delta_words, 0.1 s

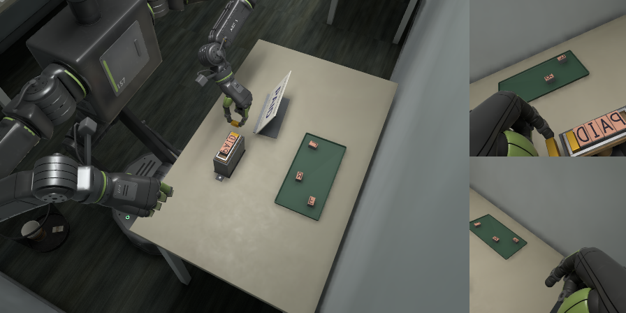R -196 704 344, 5 94 33, 99 0 -16, 32, tips 15 14 124, 15 79 126, 6 44 74, -10 40 66, -22 39 59. L -24 940 706, -12 96 -25, -91 -1 41, 13, tips 15 -26 124, 16 -64 126, 6 -45 62, -10 -43 55, -22 -42 51. Base. Camera 1079, -2 85 52, 100 3 0

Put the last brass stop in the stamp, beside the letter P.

R right 0 tipaway 0 open 1t500500500m500499500r500500500l500500500 L left 18 up 5 near 47 cw 1 close 13t501489497i502512497m500500500r500500500l501500501 B500500500
